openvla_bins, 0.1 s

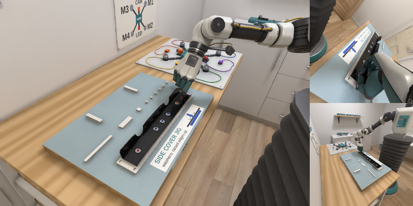R 109 -39 729, -18 74 65, -41 54 -73, 2, tips 17 34 106, 19 57 108, 7 44 64, -10 41 57, -22 41 52. Base. Camera 459, 4 -79 -61

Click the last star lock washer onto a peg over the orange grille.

124 130 126 128 137 134 0 128 128 128 128 128 128 128 129 128 128 128 128 128 129 127 128 128 128
